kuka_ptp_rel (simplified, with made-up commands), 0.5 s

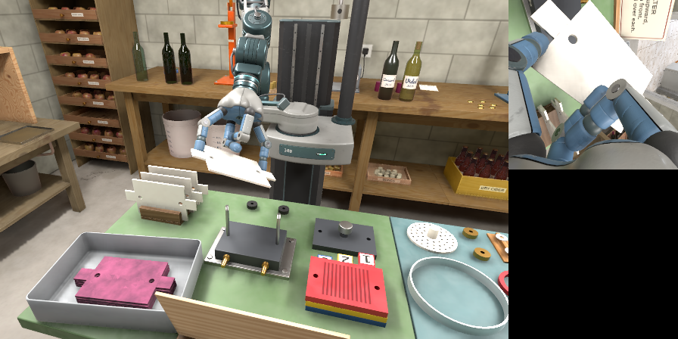R joints 94 -109 4 121 11 14 58, 522 -104 205, 66 -1 -75, 48 -76 44, 138, tips 0 -78 158, -23 0 97, 0 78 157, 14 0 130. Torso joints 545. Base. Camera 1117 77 510, -86 -19 -48, -22 98 1

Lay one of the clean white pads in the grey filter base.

PTP_REL {A1 -7.53, A2 -1.27, A3 11.71, A4 -6.90, A5 4.69, A6 -0.22, A7 43.39}
GRIP(122.6)
